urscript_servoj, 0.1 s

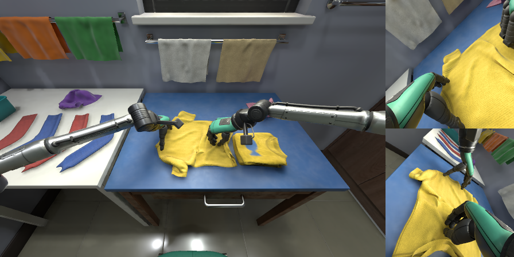R joints 103 49 -109 100 98 -35 -24, 535 -99 772, 5 -3 -100, 38 93 0, 5, tips 15 37 124, 21 57 125, 4 57 125, -13 57 122, -28 60 110. L joints 76 45 -78 105 40 -66 57, 574 114 768, -1 0 -100, -99 15 1, 96, tips 15 12 123, 21 -105 125, 4 -106 125, -13 -107 122, -28 -103 103. Torso joints 173. Base. Head 0 33. Camera 183 0 1217, 70 0 -71, 0 -100 0
servoj([1.7976, 0.8521, -1.9082, 1.7530, 1.7179, -0.6196, -0.4238]) # right
rq_move(242) # right
set_thumb([0.015, 0.037, 0.124]) # right
set_index([0.021, 0.057, 0.125]) # right
set_middle([0.004, 0.057, 0.125]) # right
set_ring([-0.013, 0.057, 0.122]) # right
set_little([-0.028, 0.060, 0.110]) # right
servoj([1.3196, 0.7847, -1.3564, 1.8279, 0.6991, -1.1441, 0.9901]) # left
rq_move(0) # left
set_thumb([0.015, 0.012, 0.123]) # left
set_index([0.021, -0.105, 0.125]) # left
set_middle([0.004, -0.106, 0.125]) # left
set_ring([-0.013, -0.107, 0.122]) # left
set_little([-0.028, -0.103, 0.103]) # left
set_torso([0.173])
set_base([0.000, 0.000, 0.0000])
set_head([-0.0013, 0.5769])

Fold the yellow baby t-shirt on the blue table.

servoj([1.7899, 0.8479, -1.9088, 1.7460, 1.7164, -0.6151, -0.4275]) # right
rq_move(241) # right
set_index([0.021, 0.056, 0.125]) # right
set_middle([0.004, 0.056, 0.125]) # right
set_little([-0.028, 0.061, 0.110]) # right
servoj([1.3120, 0.7815, -1.3588, 1.8198, 0.6914, -1.1355, 0.9912]) # left
set_thumb([0.015, 0.013, 0.123]) # left
set_index([0.021, -0.107, 0.124]) # left
set_middle([0.004, -0.107, 0.125]) # left
set_little([-0.028, -0.105, 0.103]) # left
set_base([0.000, 0.000, -0.0001])
